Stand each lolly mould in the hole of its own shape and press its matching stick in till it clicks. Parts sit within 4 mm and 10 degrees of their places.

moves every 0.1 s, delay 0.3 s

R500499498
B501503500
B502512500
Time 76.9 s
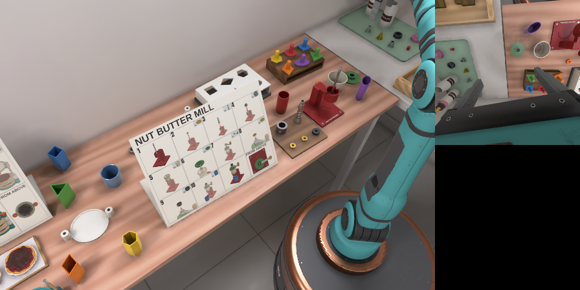C552 R646681539500600500431500428110

B505524500
B507537500
B510548500
R500498499 B512557500
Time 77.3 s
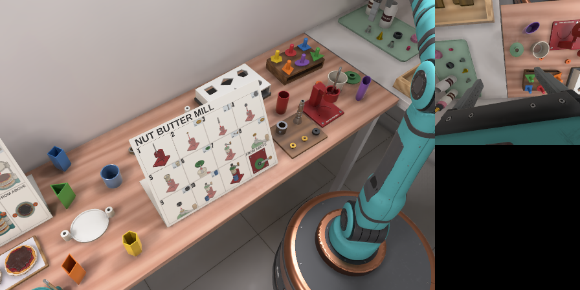C552 R644681538500600500431500428110

B513564500
B514568500
B514569500
B514568499
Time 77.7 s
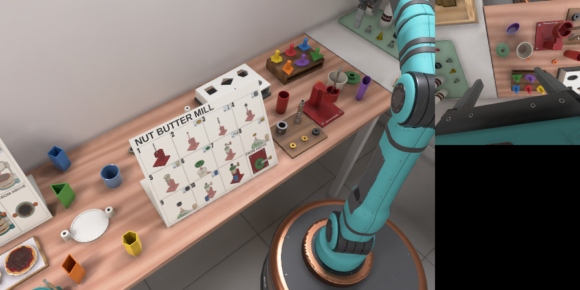C552 R627681526500600500431500427110

B513566500
B512561500
B511553500
B509542500
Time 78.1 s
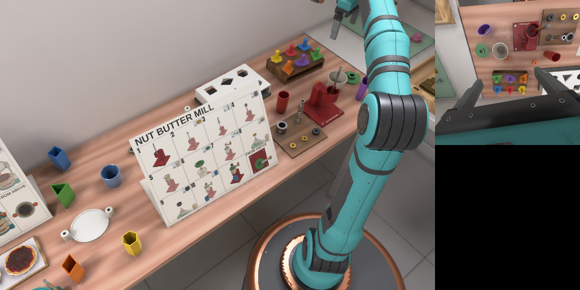C552 R604681510500600500431500428110

B506531500
B504518500
hold
hold
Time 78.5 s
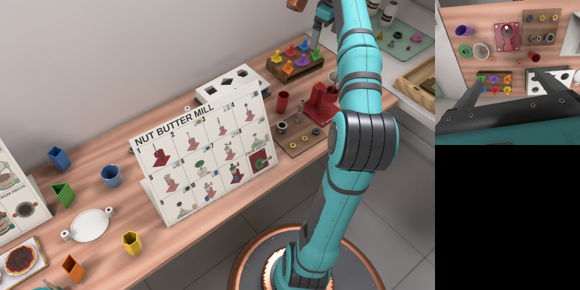C552 R587681498500600500431500428110

hold
hold
hold
R494506493500500500460
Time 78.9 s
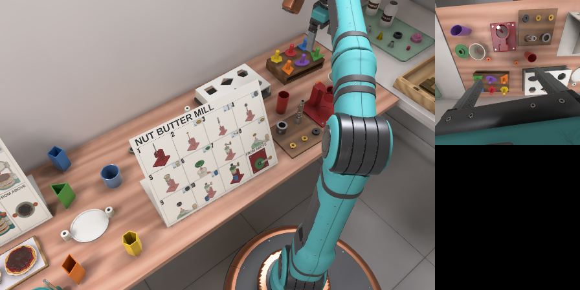C552 R585681497500600500431500428110

R488516488501501501460
R480529481504506504460
R476537478508511506477
R473542477511515508500
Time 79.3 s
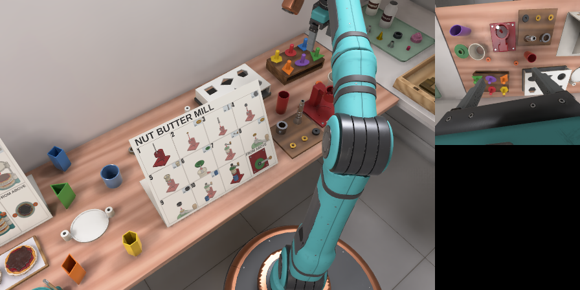C552 R584682496500600500431500428089

R473543477512516509500
R473543478513516509500
R474543479513516509500
R476541480511514507500
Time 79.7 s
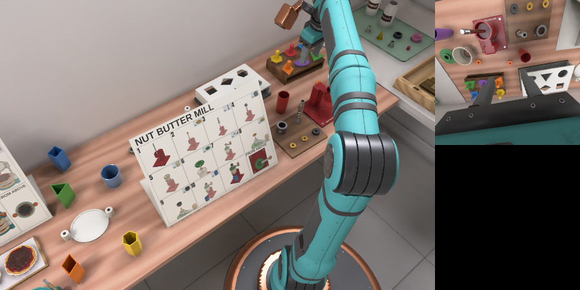C552 R576695489494599509423501437055

R478537481509511505500
R483531484506506503500
R487524488
R492518494
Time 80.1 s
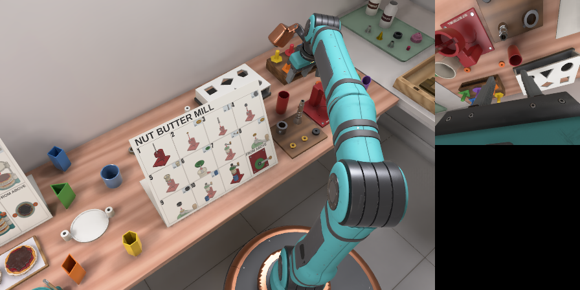C552 R568710483487596524412500452055

R495514499
R498511501
R499509502
hold
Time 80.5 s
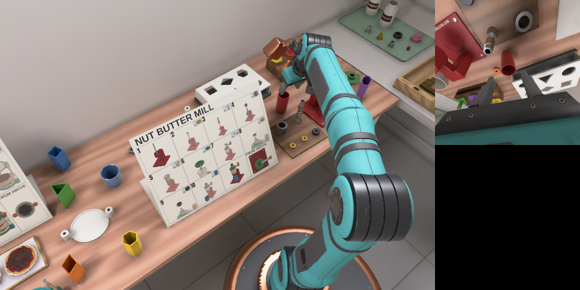C552 R563718479486595528411501455055

R500502500
hold
hold
hold
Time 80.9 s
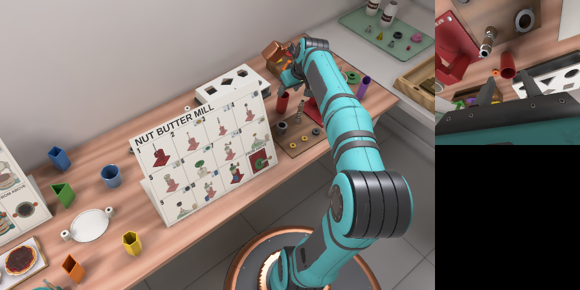C552 R563722480486595528411500455055

hold
R500498498
R500497498
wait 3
R499509502500499500500
R497519505500498500500
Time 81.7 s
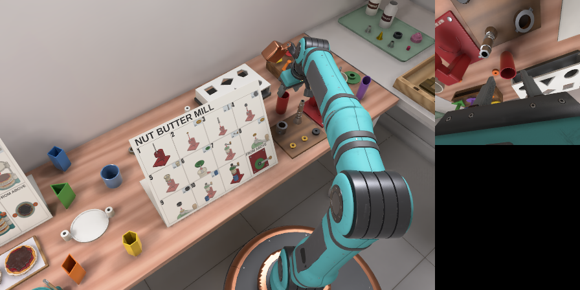C552 R563721480486595528411500455055

R496528508
R496528508500498500500
R496523506
R497517504
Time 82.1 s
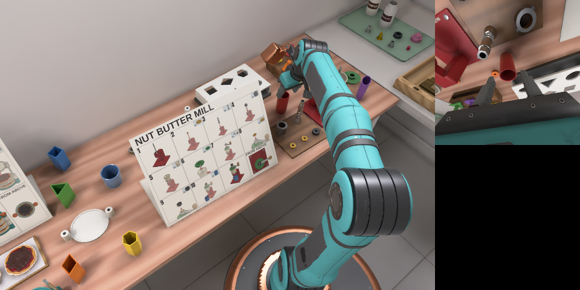C552 R562725481486595528411500454055

R498511502500500500500
hold
R500501500
R500499499
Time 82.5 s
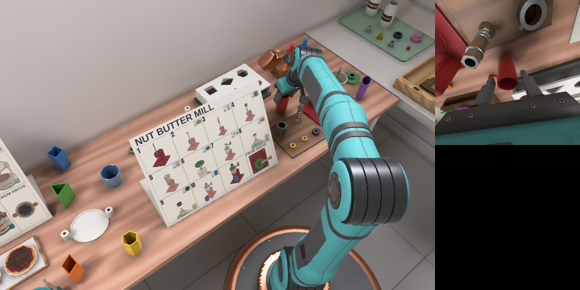C552 R561733483486595527412500453055

R500499499500500500483
hold
hold
hold
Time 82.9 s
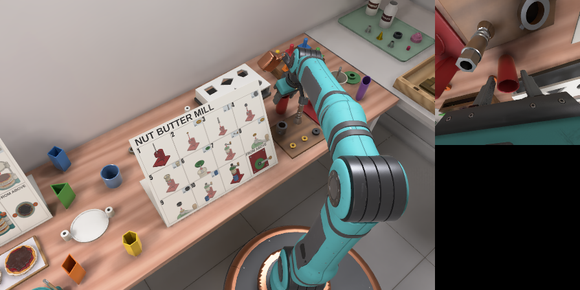C552 R561734484486595527412500453055

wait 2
R500491499
R500482499
R497468499500501500500
R492458498500503500500
R483450499500507500500
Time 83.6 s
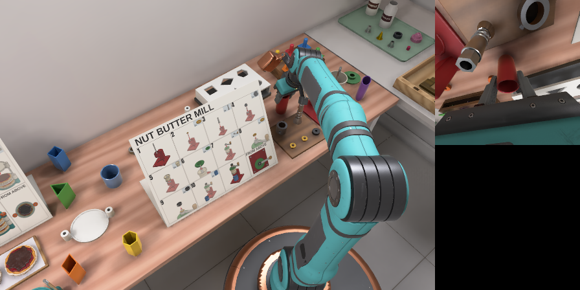C552 R561734484486595527412500453041

R474446499500512500500
R466446500500517500500
R459449500500520500500
R452456500501520500500
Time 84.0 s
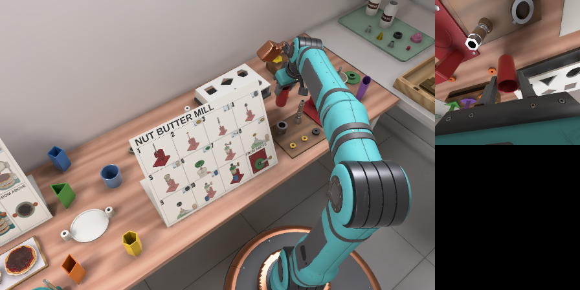C552 R559722484487595527410500455041

R447463500501520500500
R442475500500520500500
R439488500500520500500
R439506498500520500500
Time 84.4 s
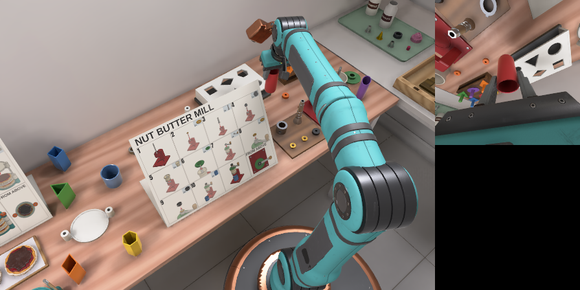C552 R546705484493595529403501475041

R442519496500519501500
R450528493500516501500
R459531493500511501500
R470528493
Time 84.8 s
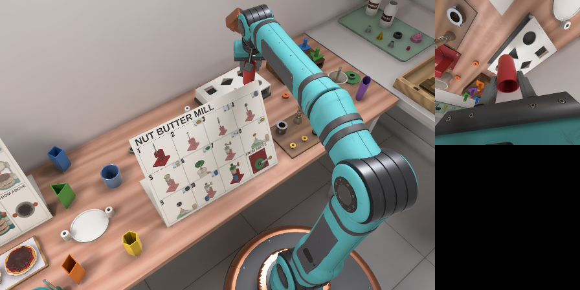C552 R526700484501595530400501499041

R480523495
R489518496
R496515498
R499512499
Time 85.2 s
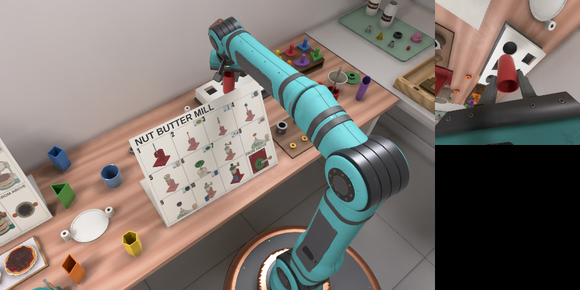C552 R510710482505595530401501514041

R500509499
hold
hold
hold
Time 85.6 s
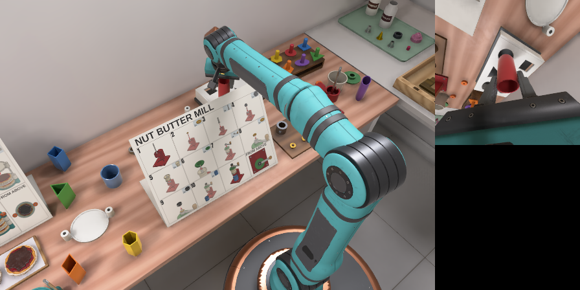C552 R507716481505595530401501514041

hold
R501505499
R500511498
R500518498501499500500
R500520498
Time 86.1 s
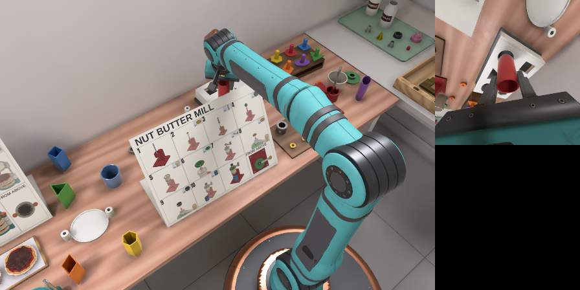C552 R507717481505595530401500514041

R500522499
R501522499500500500500
R500519499
R501514499
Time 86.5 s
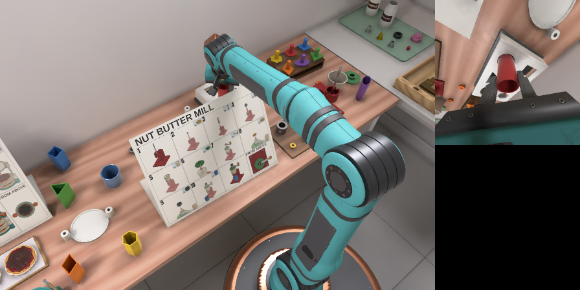C552 R507722481505595531401500513041

R500507499
hold
hold
hold
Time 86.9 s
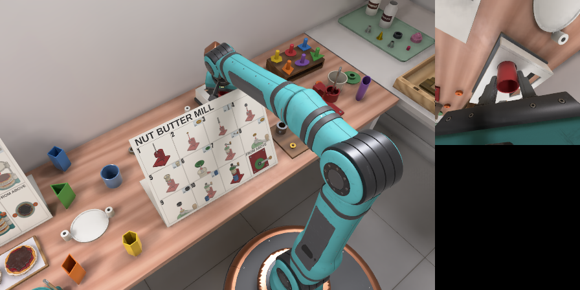C552 R507730481505595530401500513041

R500499499500500500511
hold
hold
hold
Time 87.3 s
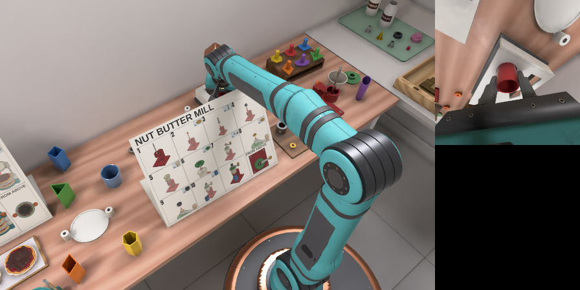C552 R507730481505595530401500513041

R501497499
R501491499
R501482499
R500471499
R498464499
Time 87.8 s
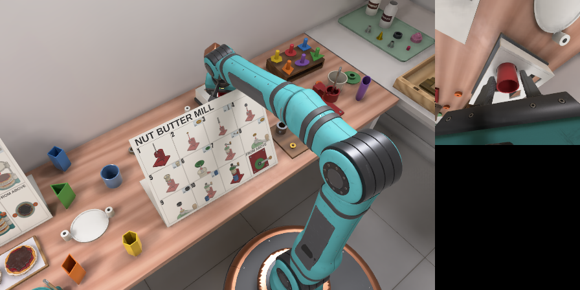C552 R507730481505595530401500513052

R486460494500499500500
R471460490501498500497
R454466483501494500500
R443474479502489500500
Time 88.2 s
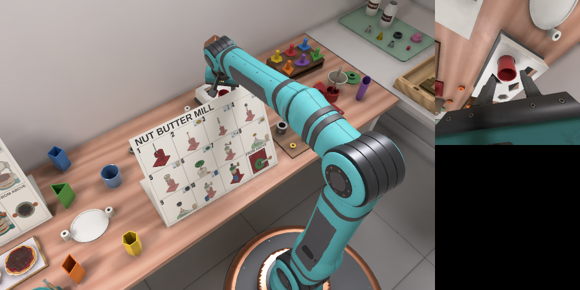C552 R507721481505595530401500513052

R436483476503484500500
R433489475504481500500
R432494474505479501500
R432497473504478501500
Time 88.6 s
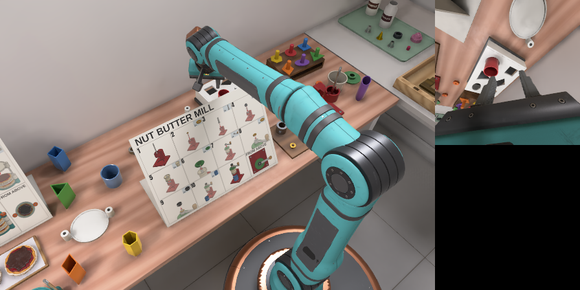C552 R492710475503595532400501505049

R433500472504477502500
R433501471504477502500
R433503470504478503500
R433505469504478503500
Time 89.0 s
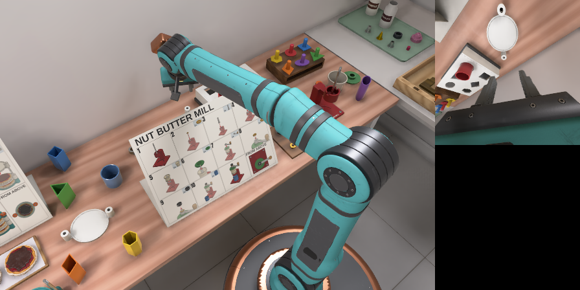C552 R469708467494593537402501481049

R434507468504478503500
R435508467504477503500
R436508465504477503500
R436509464503478504500
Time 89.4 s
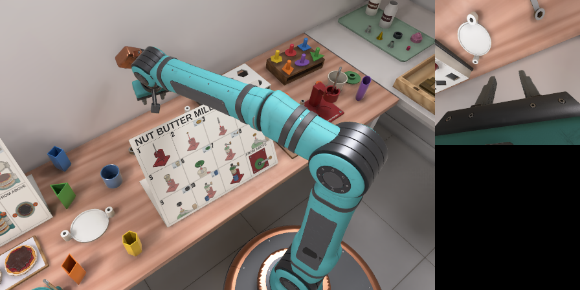C552 R446710457483591538410501457049

R436510463503478504500
R437509462503478504500
R438509462503477504500
R438509460502478505500
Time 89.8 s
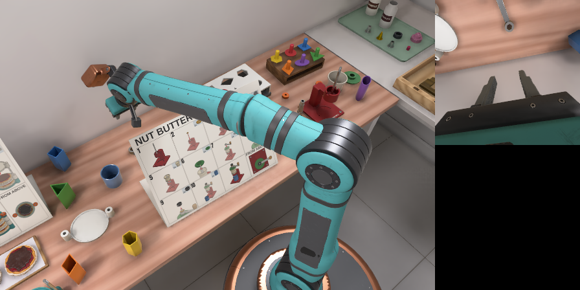C552 R424713445470588536424501435049

R439510460502479505500
R440510459501481504500
R445508461501486503500
R451507465500491503500
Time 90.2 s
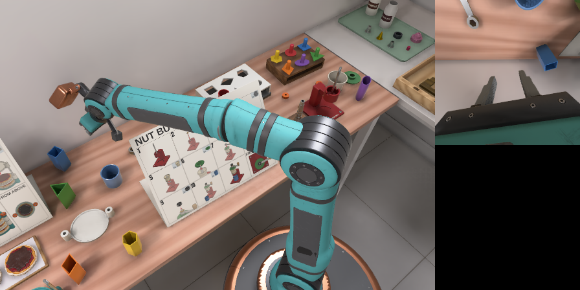C552 R403716431458586530443501418049

R462507472500495502500
R472506481
R482508491
R489508498
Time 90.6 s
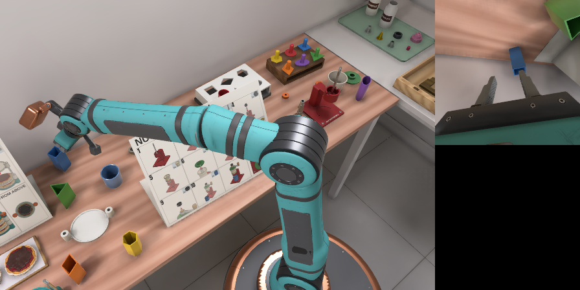C552 R385719418452584524456500410049

R494509502
R496507503
R498504502
hold
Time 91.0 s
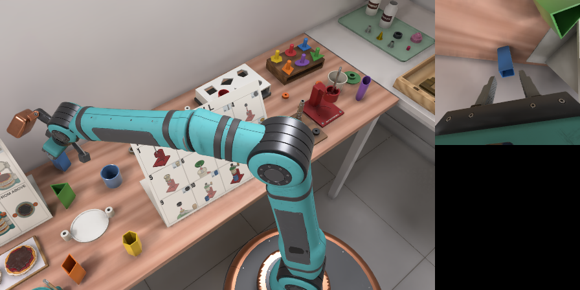C552 R378722415451584523458500409049

hold
hold
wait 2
R502498501
hold
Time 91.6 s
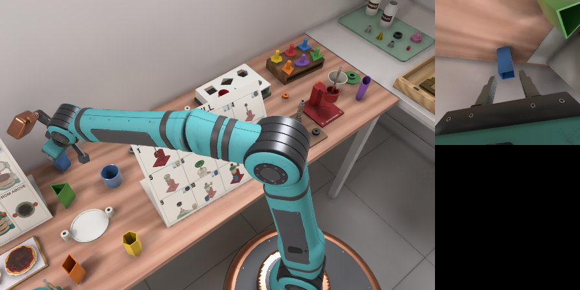C552 R377724415451584523458500409049

hold
R502498500
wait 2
R497506502
R493514504
R490521506
R489521506
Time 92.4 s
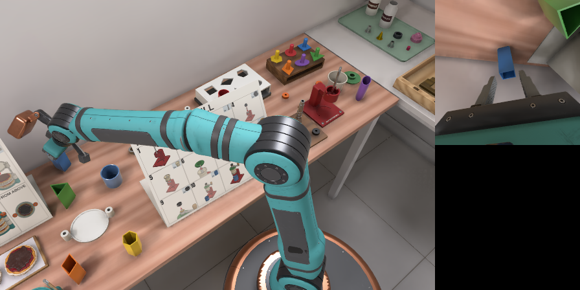C552 R377724416451584523458500409049

R491517505
R493513504
R496507502
R498504501
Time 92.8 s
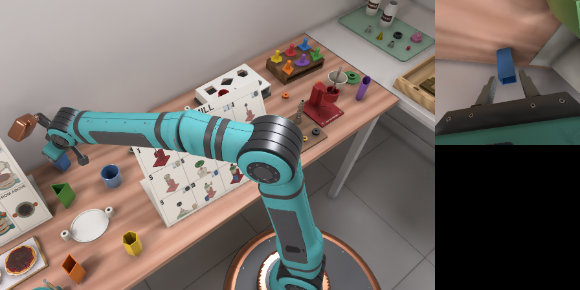C552 R374730417451584523458500409049

hold
hold
R501498500500500500484
hold
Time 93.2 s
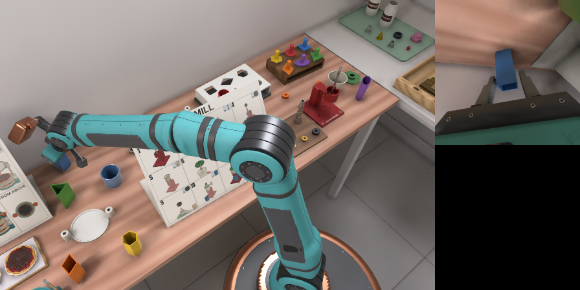C552 R372734418451584523458500409049

hold
hold
hold
hold
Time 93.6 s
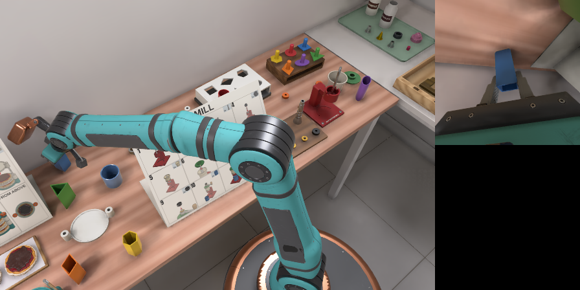C552 R372734418451584523458500409035

R502491500
R502482500
R504467501
R509457501500499500500
R520450504500497500500
R533450507500494500500
R547458512500490501500
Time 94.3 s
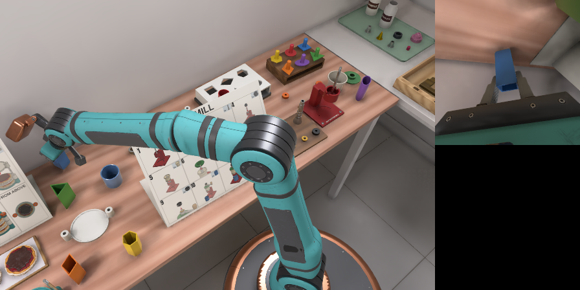C552 R372730418451584523458500409035

R555468516500487501500
R560480520500485500500
R562488524500484500500
R562494527500484499500
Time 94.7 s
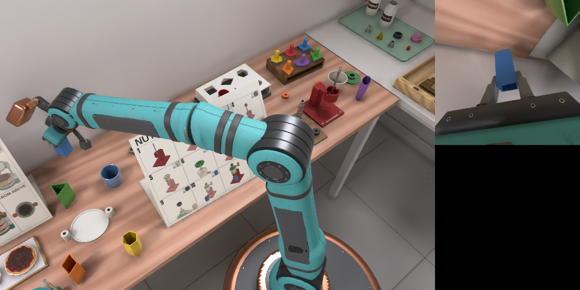C552 R381714420450584520463500407035

R561496529500484500500
R560499531500484500500
R559501533500483500500
R557502535500483500500
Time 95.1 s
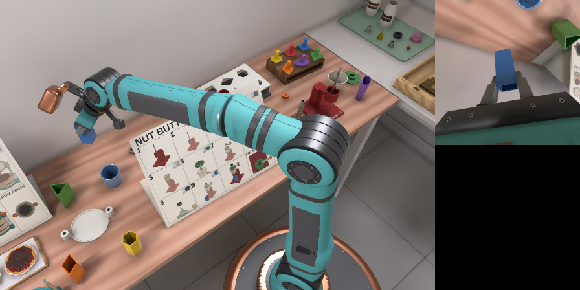C552 R401709428446584511480500402035

R556502536500483499500
R555503538500484499500
R555502540500484499500
R554503541500484499500
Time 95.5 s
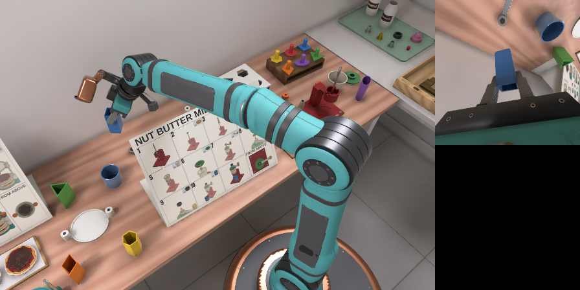C552 R421709439445583500500500400035

R553502542500483499500
R552502542500483499500
R552502542500483499500
R553501542500484499500
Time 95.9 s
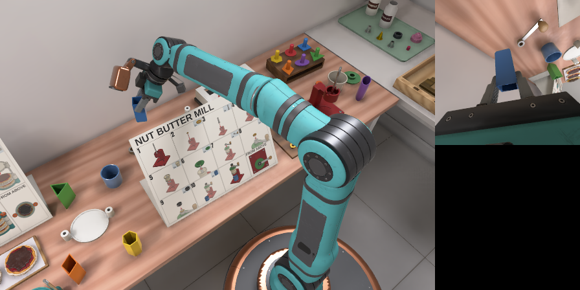C552 R439710453446583489519500402035

R553501542500484499500
R553501542500484499500
R554501542500484499500
R555501541500486499500
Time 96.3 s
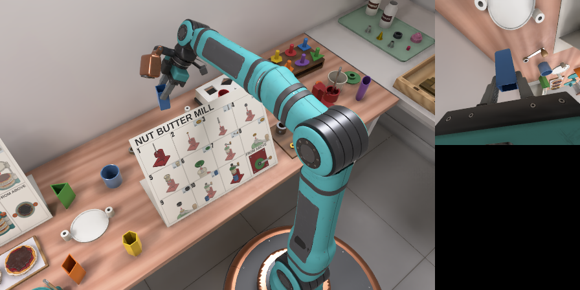C552 R456711467449583479538500408035

R555500539500488499500
R553501534500491499500
R548501529
R538502521
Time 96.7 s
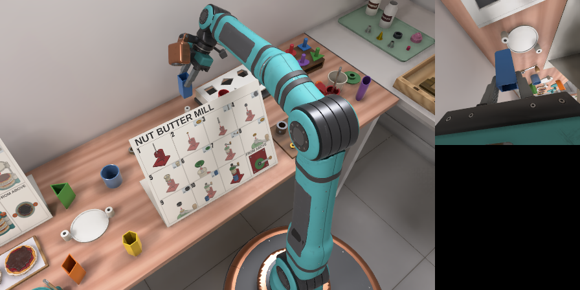C552 R474711482453583470554500416035

R527503514501499499500
R515508507
R506511503
R501511500500500499500
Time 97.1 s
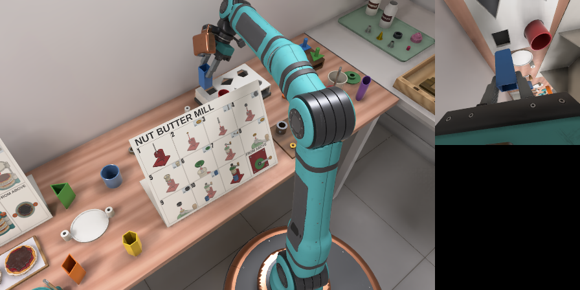C552 R491712493456583466561500421035

R500509499
R500505499
hold
hold
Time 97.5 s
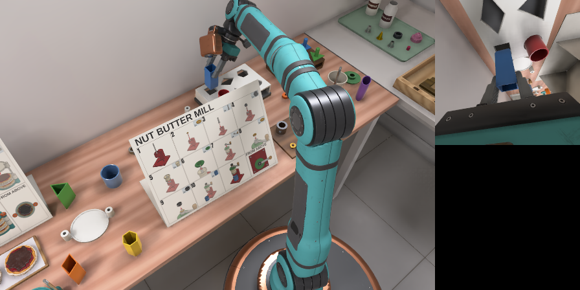C552 R495715495457584467561500421035

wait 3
R499498498
R499498497
hold
hold
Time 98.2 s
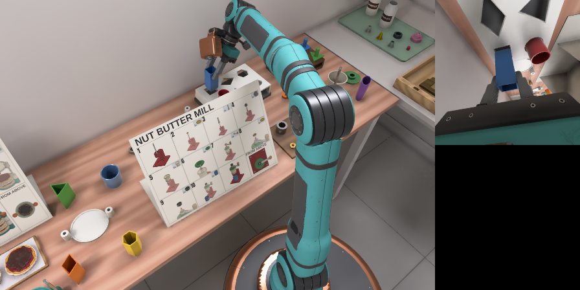C552 R495717495457584466561500421035

hold
R498505498
R497511497
R497517497
R498520497
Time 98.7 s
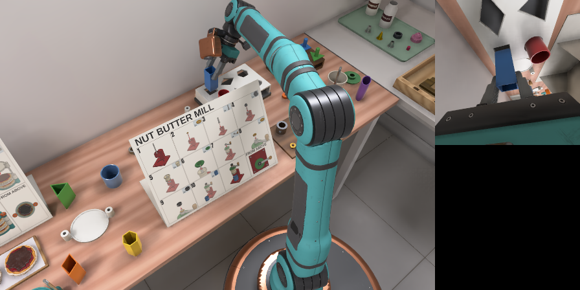C552 R494717495457584466561500421035

R500522498
R500523498
R500520499
R500514499
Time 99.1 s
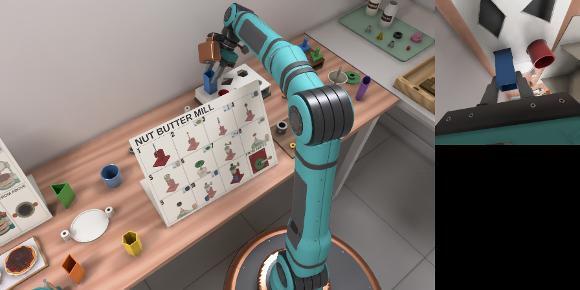C552 R494722494457584466561500421035

R500507499
hold
R500500498
hold
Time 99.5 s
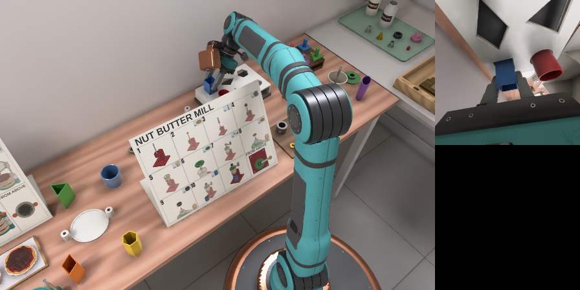C552 R494729494457584466561500421035

hold
R500499498500500499511
hold
hold
hold
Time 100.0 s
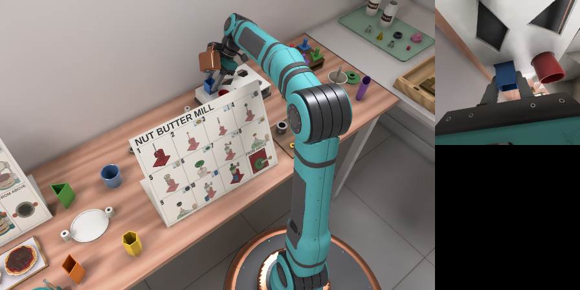C552 R494730494457584467561500421035

R500494499
R500487499
R500476499
R500467499
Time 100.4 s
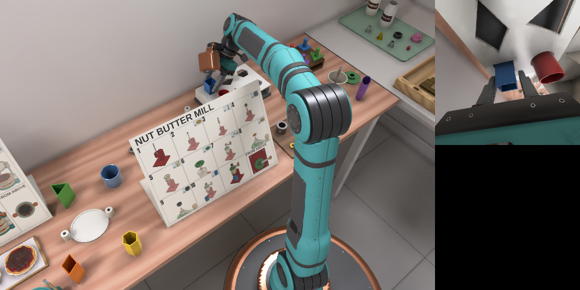C552 R494730494458584466561499421046

R494461494
R483460484
R470465471501499500503
R459474460501498500500
